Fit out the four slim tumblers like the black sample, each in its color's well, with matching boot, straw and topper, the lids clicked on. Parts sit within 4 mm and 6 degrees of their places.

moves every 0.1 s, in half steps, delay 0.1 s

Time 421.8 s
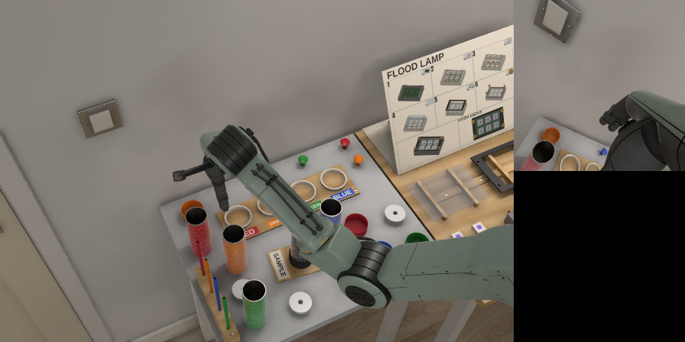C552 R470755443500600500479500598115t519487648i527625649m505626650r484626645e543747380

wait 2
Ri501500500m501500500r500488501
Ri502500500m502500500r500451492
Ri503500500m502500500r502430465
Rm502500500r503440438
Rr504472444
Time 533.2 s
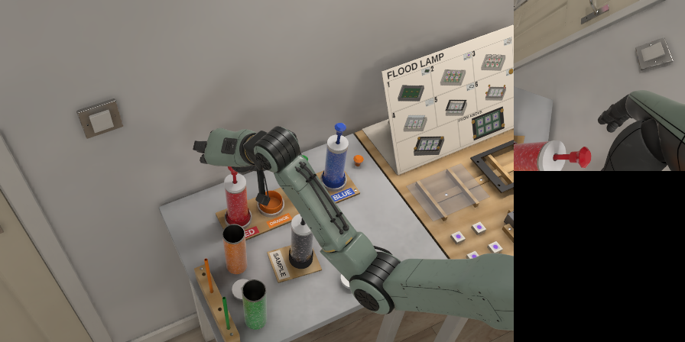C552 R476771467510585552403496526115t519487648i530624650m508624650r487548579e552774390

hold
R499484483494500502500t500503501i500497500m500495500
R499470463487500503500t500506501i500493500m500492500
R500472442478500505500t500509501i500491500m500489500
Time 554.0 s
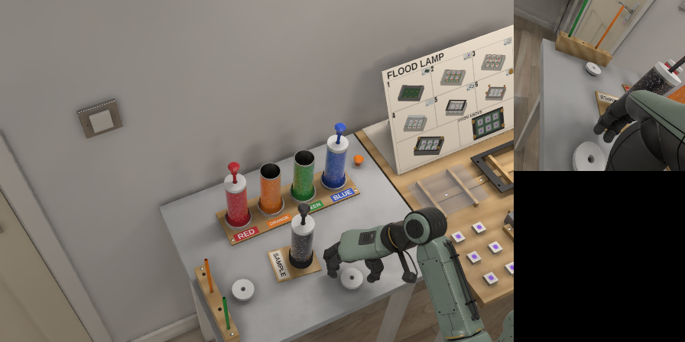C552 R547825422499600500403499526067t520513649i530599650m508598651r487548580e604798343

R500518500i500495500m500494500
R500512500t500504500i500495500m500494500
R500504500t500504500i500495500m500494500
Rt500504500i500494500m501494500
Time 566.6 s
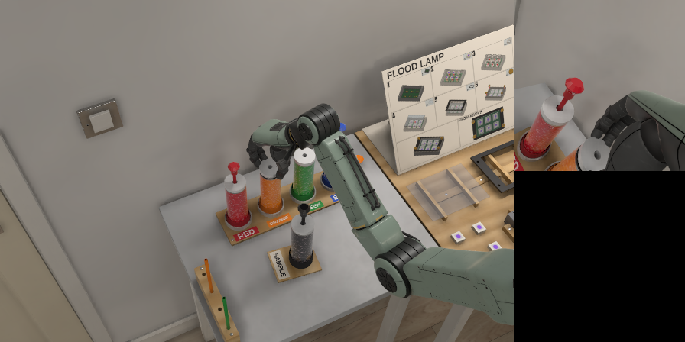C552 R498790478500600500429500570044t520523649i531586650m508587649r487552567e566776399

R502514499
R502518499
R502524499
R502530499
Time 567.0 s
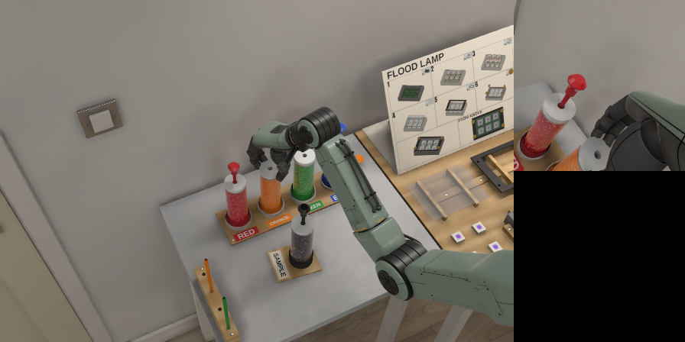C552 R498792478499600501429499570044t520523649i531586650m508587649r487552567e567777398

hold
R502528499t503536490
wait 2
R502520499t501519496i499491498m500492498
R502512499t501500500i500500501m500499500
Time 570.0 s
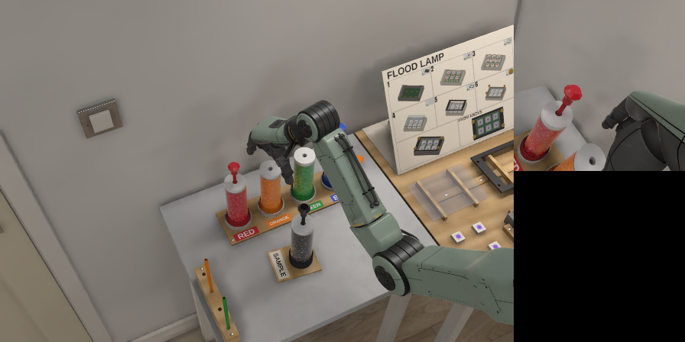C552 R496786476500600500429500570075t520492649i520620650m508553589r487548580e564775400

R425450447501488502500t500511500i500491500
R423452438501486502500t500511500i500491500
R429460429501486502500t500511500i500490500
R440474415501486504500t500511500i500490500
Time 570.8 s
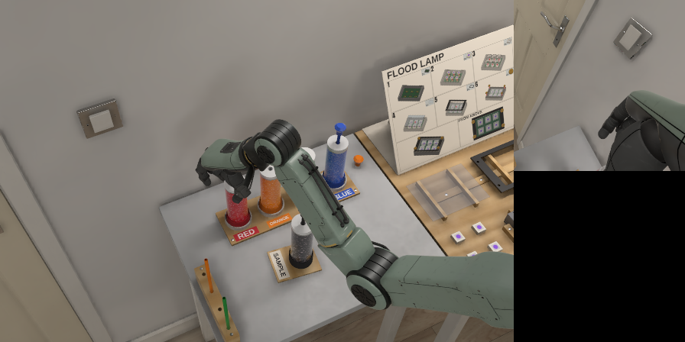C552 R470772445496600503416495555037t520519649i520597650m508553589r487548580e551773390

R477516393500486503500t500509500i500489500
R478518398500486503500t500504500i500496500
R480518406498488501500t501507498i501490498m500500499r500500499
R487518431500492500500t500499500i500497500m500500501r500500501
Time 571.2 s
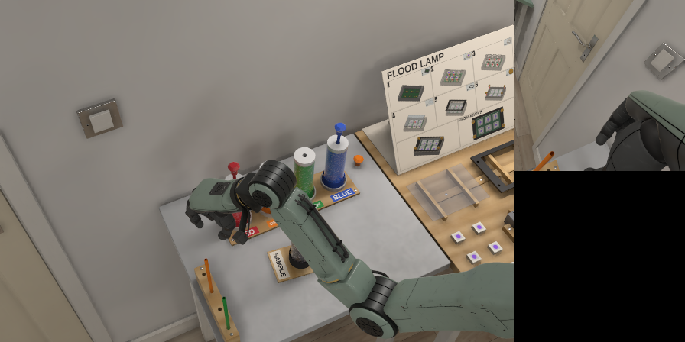C552 R465775421493600504411492546021t519529649i520585650m508553589r487548580e552779377

R491518459500496500500t500502500i500496500m500500501r500500501
R496512482t500507499i501492499m500500499r500500499
Rt499500500i500499500m499500500r500500499
Rt500501500i500497500
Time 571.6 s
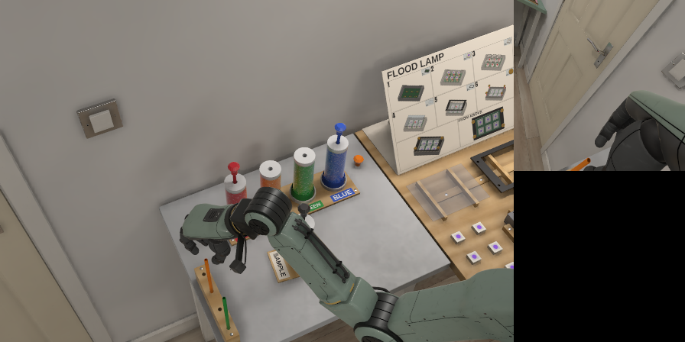C552 R463779410493600504410492542015t520532648i520579650m508553589r487548580e553782372

Rt499497501i499504501m500500501r500500501
R500502500i500499500
R500510500t500503500i500496500
R500520500t500506500
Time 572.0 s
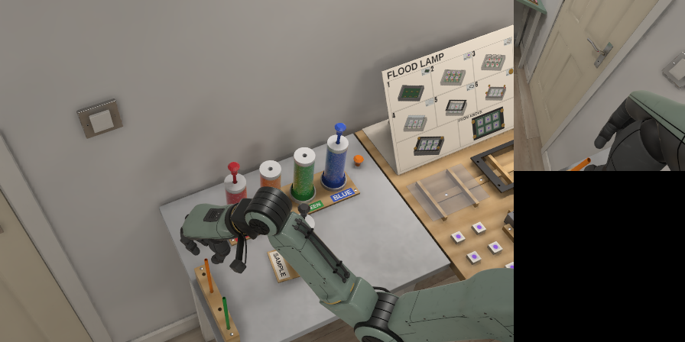C552 R463779410493600503410492542014t519532649i520579650m508552589r487548580e553782372

R500530500i500495500
R502534499t500504500i501495500
R500530500t500504500i500495500
R501522502t500504500i501495500
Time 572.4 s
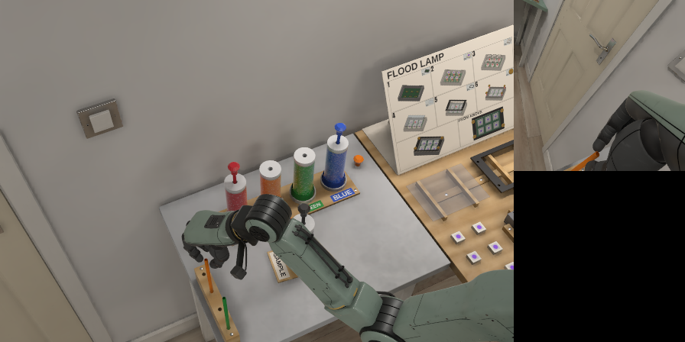C552 R463786410493600503410493542005t519538649i521572650m508552590r487548580e556784370

Rt500504500i501495500
R500502500t500504500i501495500
R500500500t500504500i500495500
Rt500501500i500498500
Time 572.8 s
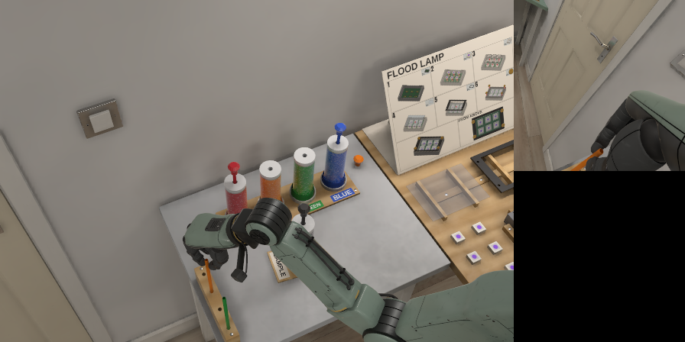C552 R463788411493600503410492542000t519542649i522567651m508552590r487548580e557785370

Rt500504499i500496498m500500499r500500499
Rt501506498i501493497m500499496r500500496
hold
Rt501507498i501493498m500500496r500500496
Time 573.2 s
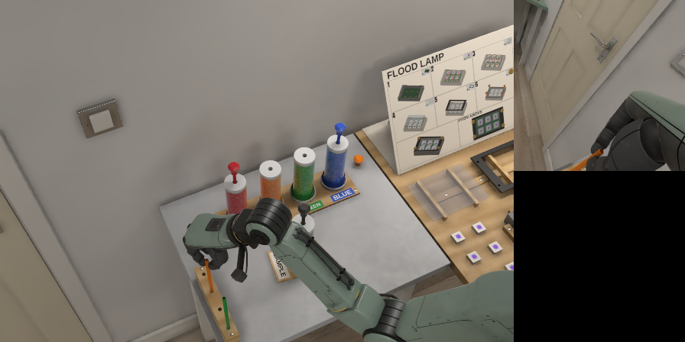C552 R463788411493600503410492542000t519543649i522566650m508552587r487548577e557785370

R500494500m500500496r500500497
R500468500m500500496r500500497
R500438500m500500496r500500497
R500426500m500500496r500501497
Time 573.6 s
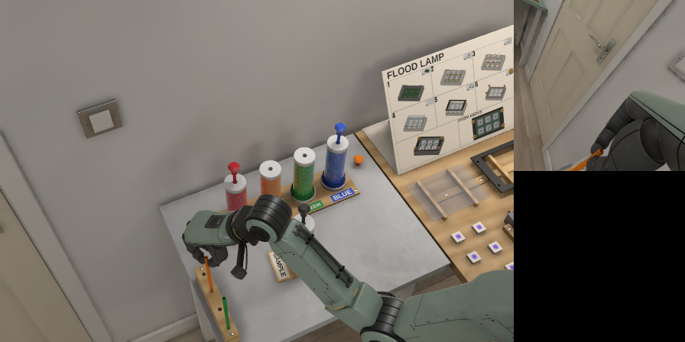C552 R463783411493600504410492542000t519543649i522565650m508552582r487548573e556784370

R501428502
R507442512m500501498r500501498
R513458530
R526464556m500501499r500501498
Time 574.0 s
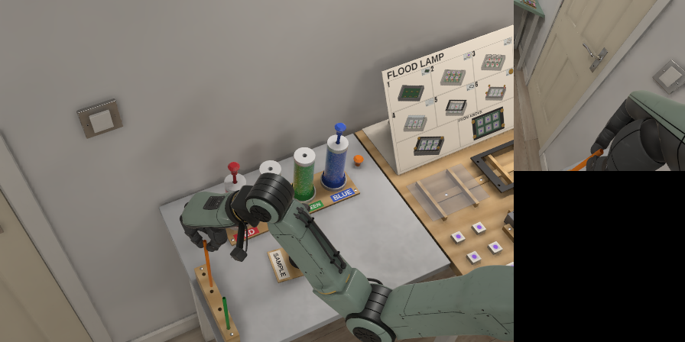C552 R464769412493600504410492542000t519543649i522565650m508553579r487550571e549779375

R537462576
R540464586
R541464587
R540462586
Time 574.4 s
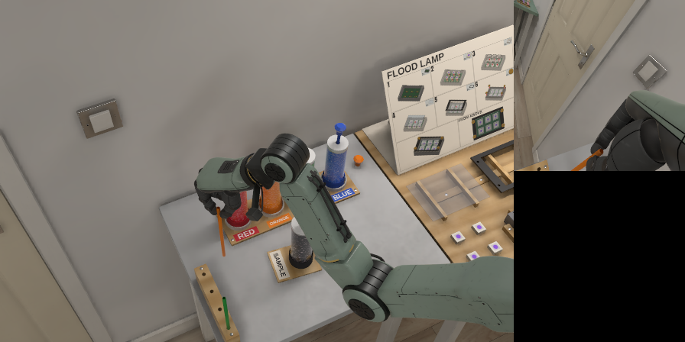C552 R472761429493600503410492542000t519543649i522565650m508553578r487550569e548774385

R538458584
R538456584500500500500
R538456584
R543456583
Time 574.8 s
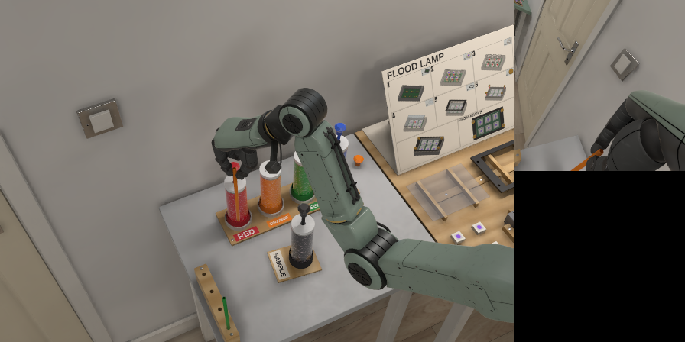C552 R480752448493600503410492542000t519543649i522565650m508553578r487550569e550766399

R546456581
R549458579
R551464577
R550476573
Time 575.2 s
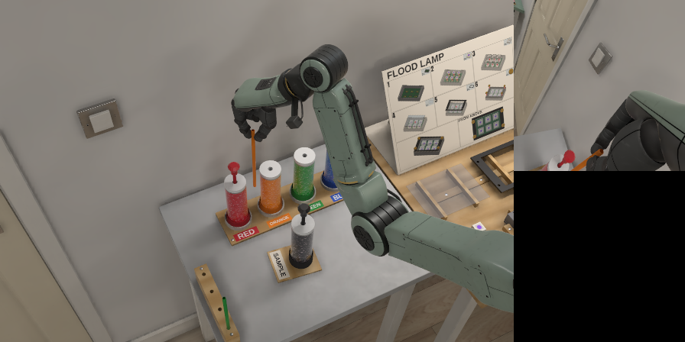C552 R490743466493600503410492542000t519543649i522565650m508553578r487550569e554757413

R544488562
R529506541
R513518520
R504514505
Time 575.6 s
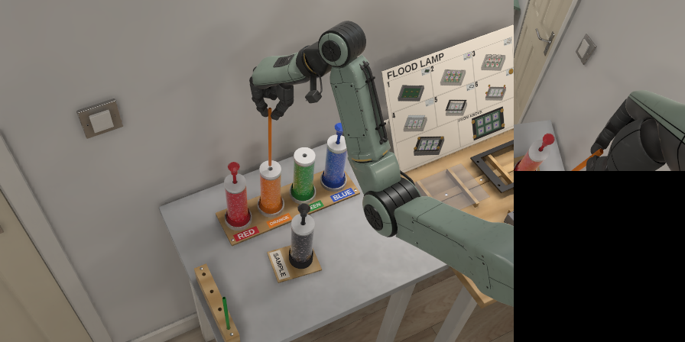C552 R498742478493600503410492542000t519543649i522565650m508553578r487550569e559752421

hold
hold
R500502500
hold
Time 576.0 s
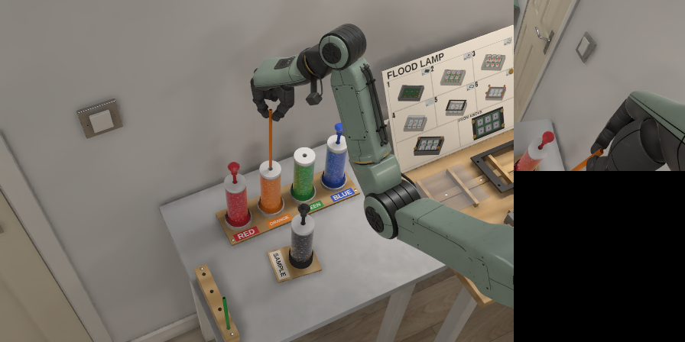C552 R499743478493600503410492542000t519543649i522565650m508553578r487550569e560754420

R500508500
R500514500
R500516500
R500512500
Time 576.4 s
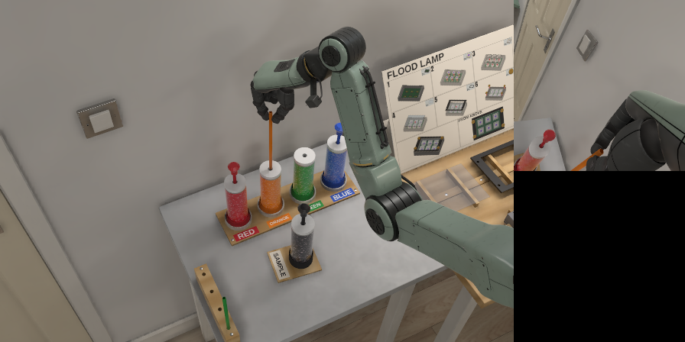C552 R499745478493600503410492542000t519543649i522565650m508553578r487550569e561755420

hold
hold
hold
R499514498
R497530500
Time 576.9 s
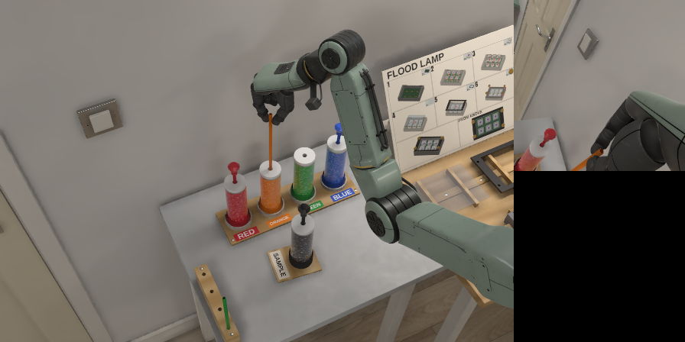C552 R499746478493600503410492542000t519543649i522565650m508553578r487550569e561756419

R498550501
R500562500
R500574500
R500580500
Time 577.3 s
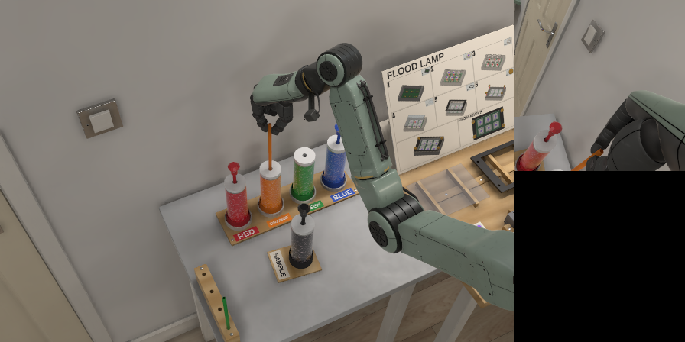C552 R498756478493600503410493542000t519543649i522565650m508553578r487550569e563761415

R500580500
R500576500
R500564500
R500552500
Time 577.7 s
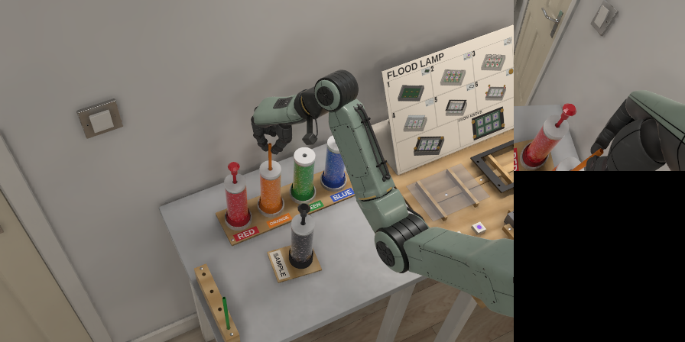C552 R498774478493600503410493542000t519543649i522565650m508553578r487550569e567770408

R500536500
R502524499
R502512499
hold
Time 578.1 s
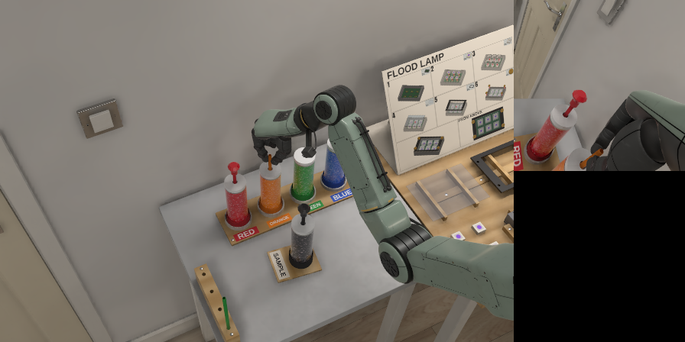C552 R498782478493600503410492542000t519543649i522565650m508553578r487550569e569773405

hold
Rt501506499i501495499
Rt500502500i500498500
Rt500499500i500500499
Ri500500499
Rt500499499i500501499
Rt500499500i500501500
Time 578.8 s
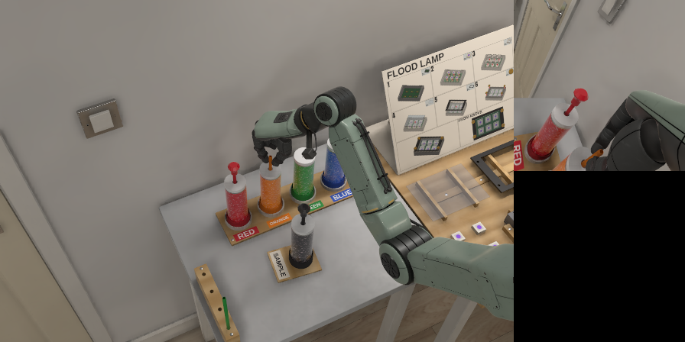C552 R498783478493600503410492542000t519542649i522566650m508553578r487550569e569773405

Rt500497500i499503500
Rt500493500i499509500m500500502r500499503
Rt501491500i499511500m500498505r500499506
Rt501492500i499511500m500497506r500498507
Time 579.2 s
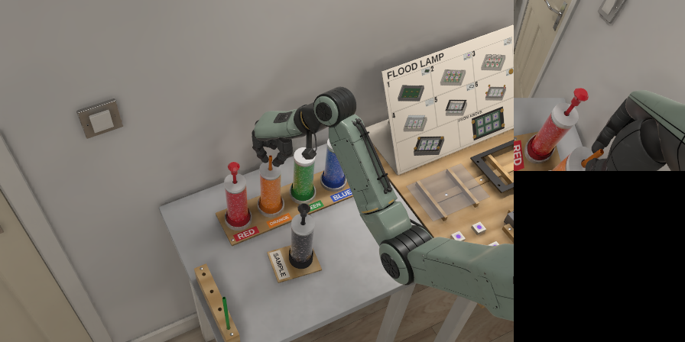C552 R498783478493600503410492542004t519539649i521570650m508553578r487550569e569773405

Rt500496500i499506500m500498505r500499507
Rt500499500m500499504
Rm500500503r500500503
hold
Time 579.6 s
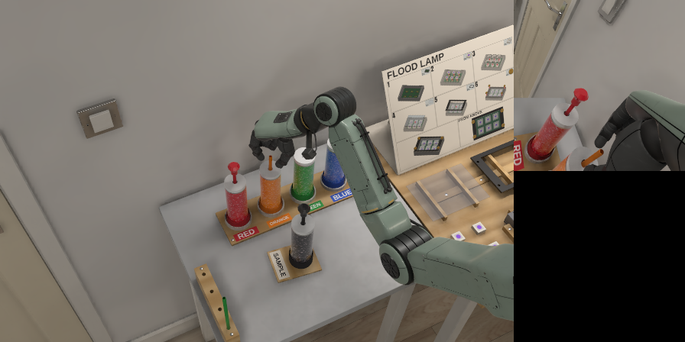C552 R498783478493600503410492542015t519531649i520580650m508550585r487548578e569773405

R500496500m500501502
R500474500
R499454498m500501502
R497454487
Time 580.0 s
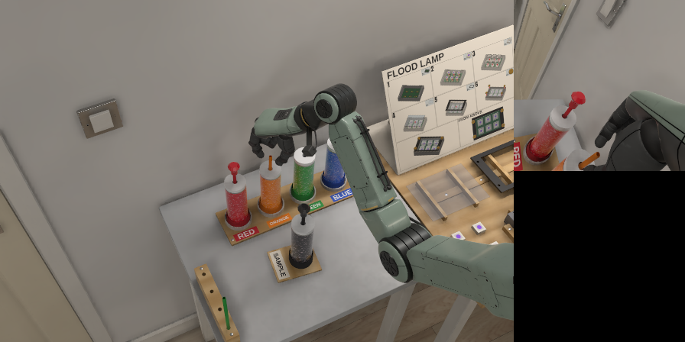C552 R498779478493600503410492542015t520532649i520580650m508551588r487548579e568773406

R495464471m499501502
R491470443499496498500
R486470417499492498500m500501501
R481474405500490500500
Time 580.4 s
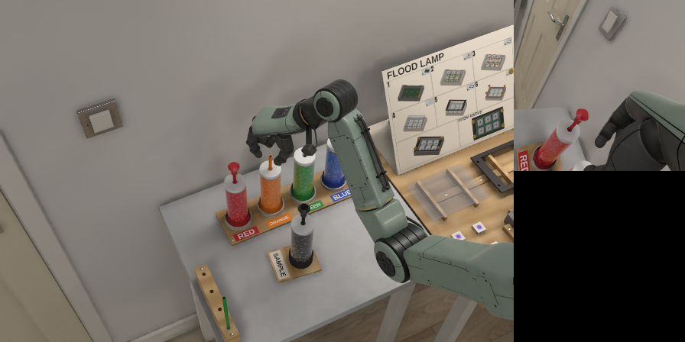C552 R497771469493600503409492540015t520532649i520580650m508552590r487548579e566772405

R476478402500488500500
R472486403497486500500
R467492404497486500500
R463500404497486500500
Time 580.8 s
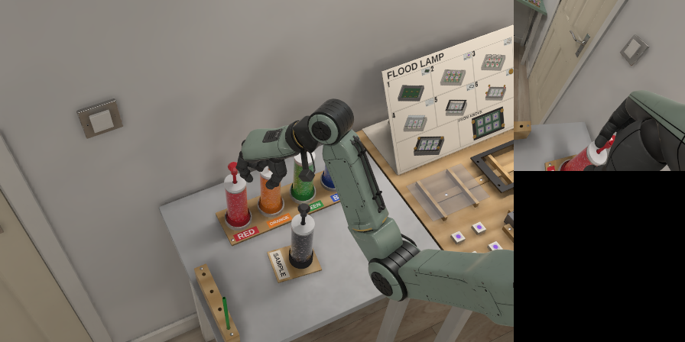C552 R491767447493600503406492532016t520532649i520580650m508552590r487548579e563776397

R460504404500488500500
R463508404
R466508402497498500500
R469508402
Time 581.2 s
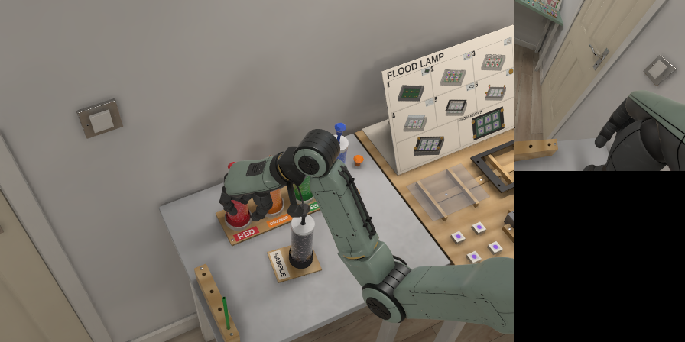C552 R483768426492600503404492526016t520532649i520580650m508552590r487548579e559779387

R472508403
R475508403
R475506403
R477508406
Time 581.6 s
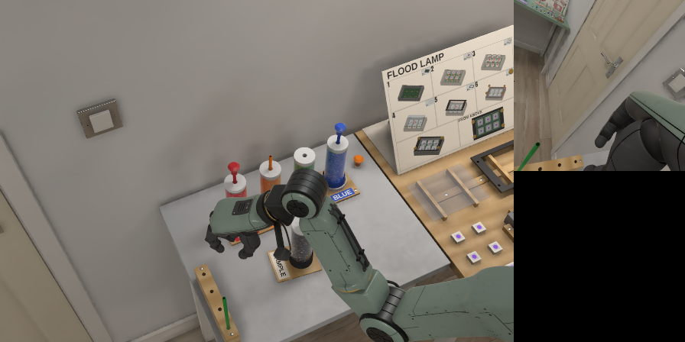C552 R477770404492600502404492526016t520532649i520580650m508552590r487548579e557783375

R479510415
R485512438
R492512463
R498508484
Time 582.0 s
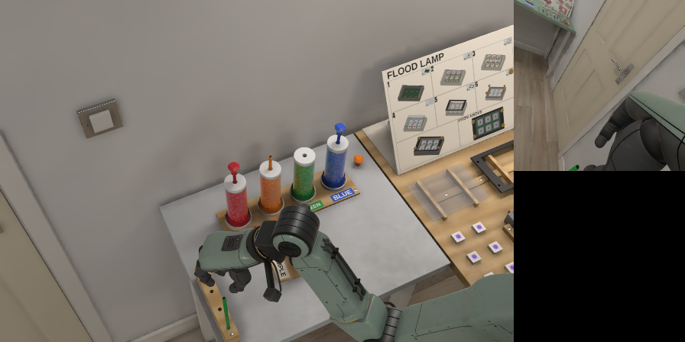C552 R473772388493600502404492526016t520532649i520580650m508552590r487548579e556785366

hold
hold
hold
R490478510
R480462520
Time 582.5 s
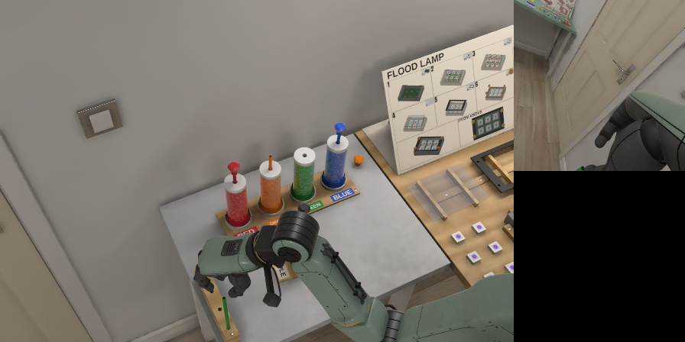C552 R473773387492600502404492526016t520532649i520580650m508552590r487548579e557786364

R478478527
R487508528
R508532507
R524544481
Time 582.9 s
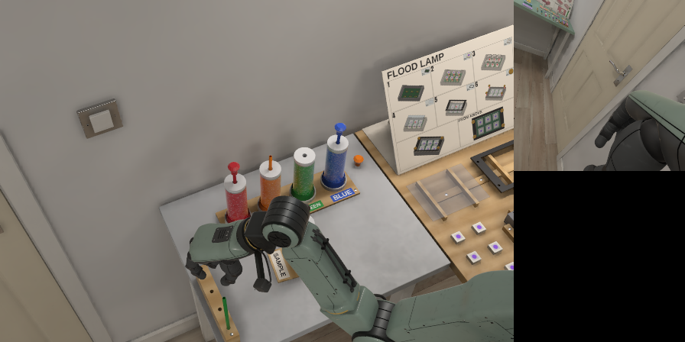C552 R469769392493600502404493526016t520532649i520580650m508552590r487548579e552782368

R526544475
R517534479
R507520492
R502508499
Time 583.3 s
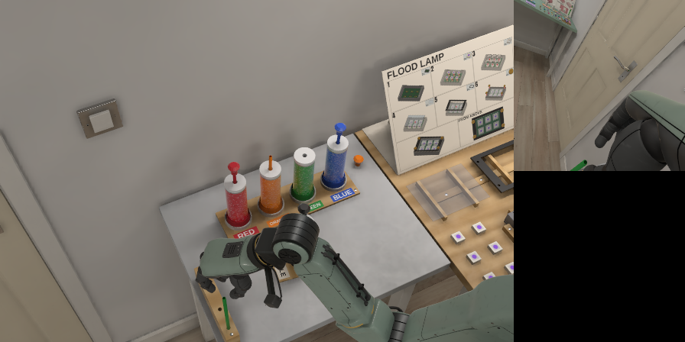C552 R473777388492600502404492526016t520532649i520580650m508552590r487548579e560788364

hold
hold
R500508500t500502500i500499500
R500520500t500505500i501496500
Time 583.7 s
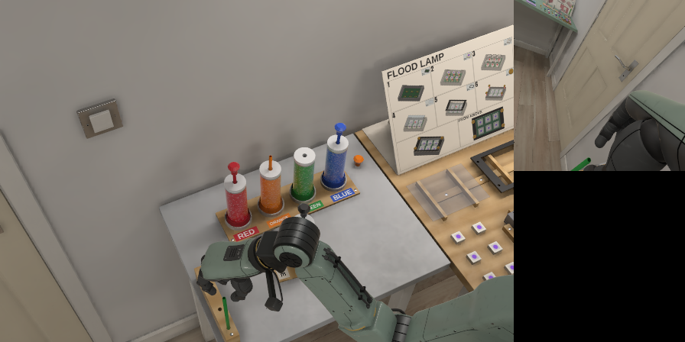C552 R473779388492600502404492526016t520532649i520580650m508552590r487548579e561788363

R501530502t500505500
R501534502t500505500i500496500
R500530500t500504500i500496500
R502522499t500504500i500496500
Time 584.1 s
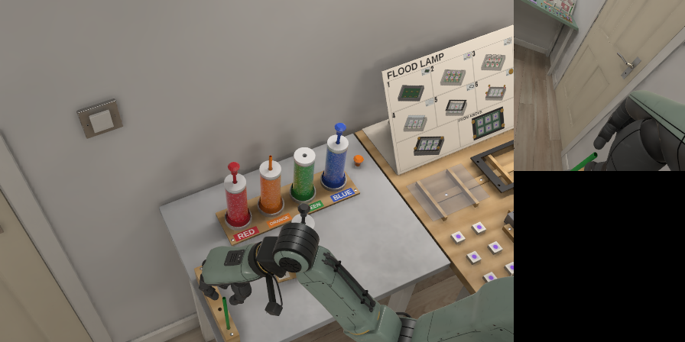C552 R474785388493600502404492526009t520537649i521577650m508552590r487548579e565790362

R500510500t500504500i501495500
R500502500t499504500i500496500
Rt499504500i500496500
Rt499504500i500496500
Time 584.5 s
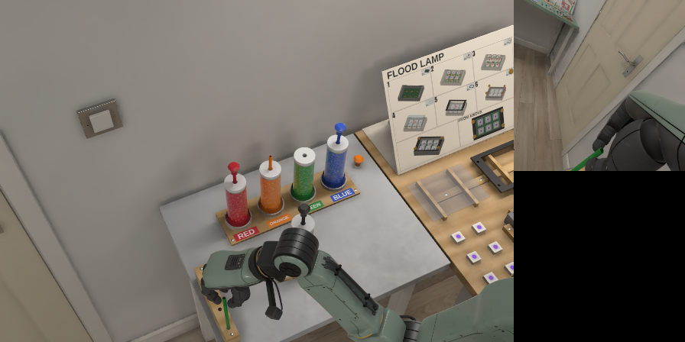C552 R474788388493600502404492526001t520542649i521571650m508552590r487548579e567791361

Rt500505500i500495500
Rt501505500i501495500
Rt501503499i501497499m500500499
Rt501506497i501494497m500500496r500500497
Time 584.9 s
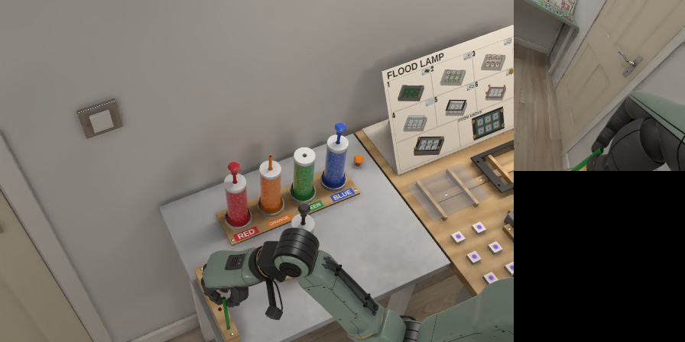C552 R474787388492600502404492526000t519545649i521568651m508552590r487548579e567791361

R500496500r500500496
R500468500t501509498i501492498m500500496
R500436500t501508498m500500496r500500497
R500424500m500500496r500500497
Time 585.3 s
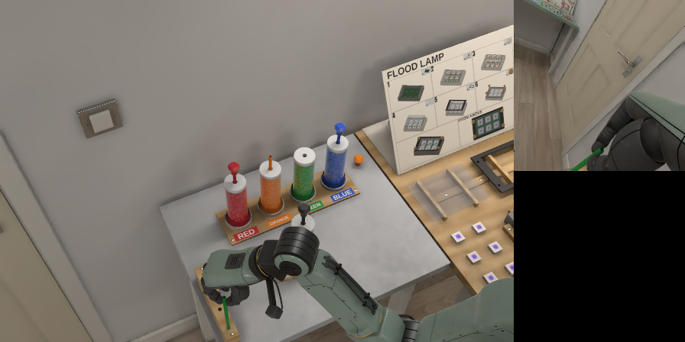C552 R474785388492600502404492526000t519545648i522568650m508553586r487548576e565790362

R500428503
R496444521m500500496r500501497
R492460542
R489466567
